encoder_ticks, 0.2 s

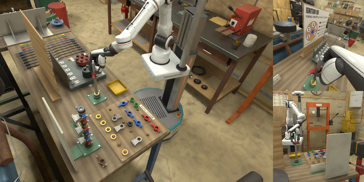R joints -31 8 111 -67 60 112, 633 188 229, 34 20 -92, 51 -86 0, 12, tips 21 44 176, 21 90 178, 9 64 89, -15 61 80, -31 59 72. Torso joints 502. Base. Camera 755 1105 983, -30 -64 -71, -93 35 8
1696,2142,3310,1286,2726,3323,12,21,44,176,21,90,178,9,64,89,-15,61,80,-31,59,72,502,0,0,2048

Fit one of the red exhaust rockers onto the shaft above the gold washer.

1671,2222,3289,1250,2791,3447,0,22,56,173,23,76,174,9,64,89,-15,61,79,-30,59,73,502,0,0,2048
